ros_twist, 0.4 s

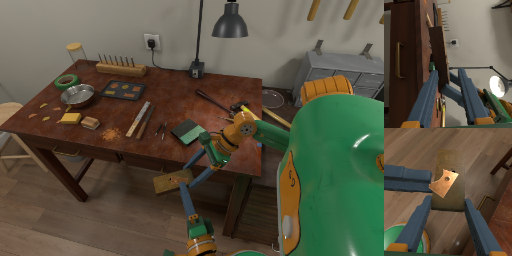R 325 -154 83, 57 33 -76, 50 -86 0, 52. L 334 -103 86, 51 -86 -1, -1 -2 100, 32. Camera 234 168 644, 17 -67 -73, -97 -23 -2

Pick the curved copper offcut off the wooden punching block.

right_twist: {linear: {x: 0.000, y: 0.000, z: 0.000}, angular: {x: 0.00, y: 0.00, z: 0.00}}
right_gripper: {position: 0.042}
left_twist: {linear: {x: 0.000, y: 0.000, z: 0.002}, angular: {x: 0.00, y: 0.00, z: 0.00}}
left_gripper: {position: 0.005}
